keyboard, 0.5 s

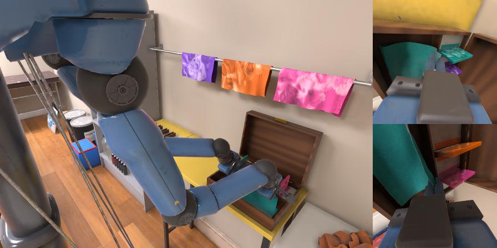R 353 629 651, 42 82 39, 60 -57 56, 6. L 227 630 787, 42 82 39, 60 -57 56, 6. Base. Camera 693, 0 44 90, 100 -1 0

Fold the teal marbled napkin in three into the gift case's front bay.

R> a17 f19 s16 x6 L> a17 f18 s15 x6
